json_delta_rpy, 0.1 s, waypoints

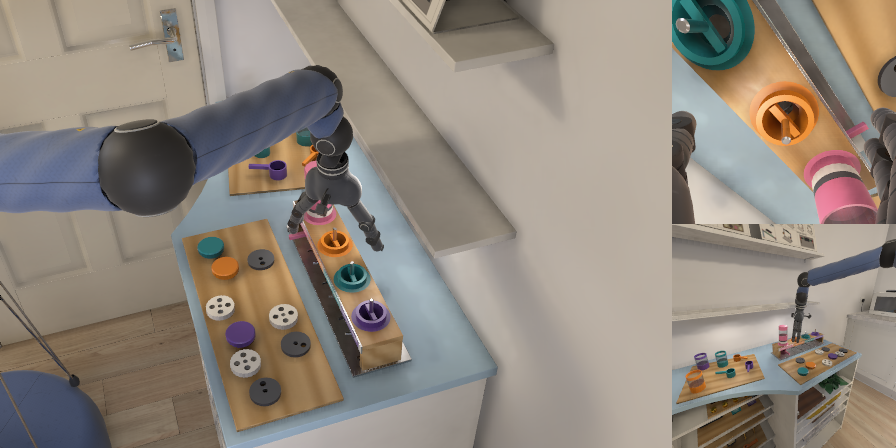R 842 -363 119, 6 10 -99, -69 72 3, 152, tips 0 -91 178, 15 88 179, -15 88 179. Camera 363 -1403 1152, 31 68 -66, 90 -43 -1

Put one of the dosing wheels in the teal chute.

{"arm": {"position": {"x": 0.6, "y": -0.1, "z": -0.6}, "rotation": {"roll": -0.3, "pitch": -0.5, "yaw": 0.0}, "thumb": {"thumb_x": 0.0, "thumb_y": -0.9, "thumb_z": -0.4}, "index": {"index_x": 0.0, "index_y": 2.8, "index_z": -0.9}, "middle": {"middle_x": 0.0, "middle_y": 2.9, "middle_z": -0.9}}}
